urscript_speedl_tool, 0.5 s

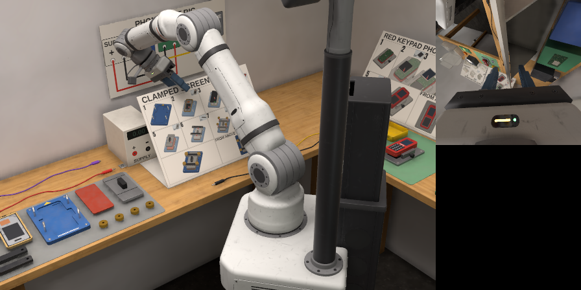R -147 729 1637, 69 72 -1, -50 49 71, 44. Base. Camera 976, -2 50 87, 100 4 0

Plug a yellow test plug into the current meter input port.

speedl(in_tool([-0.001, -0.001, 0.004, 0.00, 0.00, 0.00]), a=5)
rq_move(245)
set_base([0.000, 0.000, 0.000])
